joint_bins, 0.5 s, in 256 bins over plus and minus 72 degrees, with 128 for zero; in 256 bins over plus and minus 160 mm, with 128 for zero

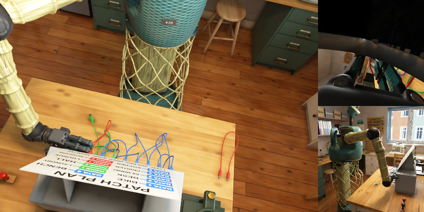R joints 106 38 0 95 68 -83 -79, 667 -317 151, 28 96 0, 0 0 -100, 30. Torso joints 789. Base. Camera 1023 -142 1146, -49 11 -86, 1 99 12

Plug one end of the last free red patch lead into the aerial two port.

144 128 115 140 126 136 127 69 129 128 128 128
